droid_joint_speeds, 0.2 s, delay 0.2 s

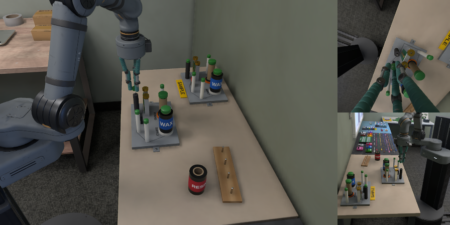R joints 51 -73 20 100 -19 71 61, 483 9 162, -1 0 -100, 86 51 -1, 17. Torso joints 711. Base. Camera 11 -723 718, 52 58 -62, 75 -66 0

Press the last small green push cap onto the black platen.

[0.00, 0.00, 0.16, 0.03, 0.08, -0.21, 0.11, 0.94, 0.000, 0.000, 0.000, 0.00]
